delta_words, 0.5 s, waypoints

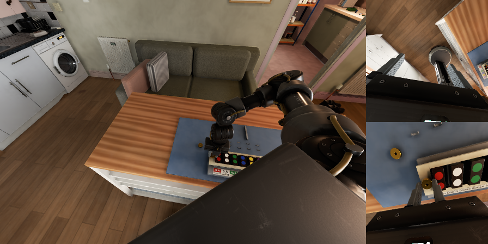R 160 657 328, 0 100 0, 99 0 -17, 26. L -577 172 79, 0 100 0, 88 0 48, 110. Base. Head -29 50. Camera 740, 0 76 64, 100 0 0

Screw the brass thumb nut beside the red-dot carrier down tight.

R right 1 up 1 cw 64 close 26 L right 0 B500500500
